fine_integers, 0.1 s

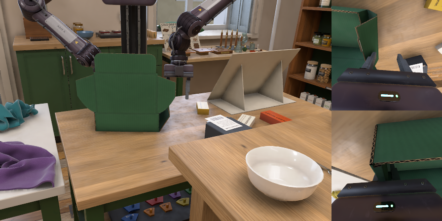R 423 -84 24, 49 1 -87, -2 100 0, 20. L 407 220 123, 29 0 -96, -2 100 -1, 61. Base. Camera 1432 161 484, -92 1 -38, 0 100 3
42297,-8359,2362,-315,26318,116,2006,40691,22030,12315,-283,28483,-32,6069,0,0,0

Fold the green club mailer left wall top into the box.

42390,-8623,1403,-301,26063,50,2006,41116,18105,12922,-279,27963,-46,6084,-7,-14,-4
